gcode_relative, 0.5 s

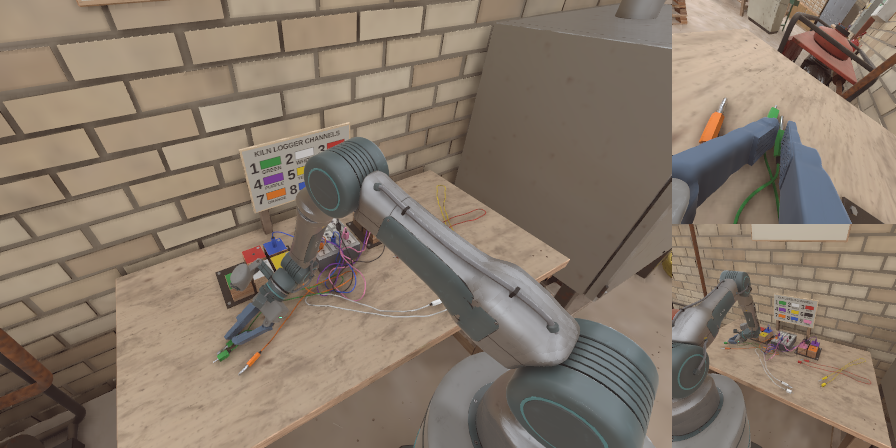R 565 330 31, -6 86 -50, 96 18 20, 8. Base. Camera 45 324 760, 66 -40 -64, -54 -84 -3

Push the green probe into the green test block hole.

G91 G1 X19.9 Y6.1 Z0.1 A0.0 B0.0 C0.0 S9.2
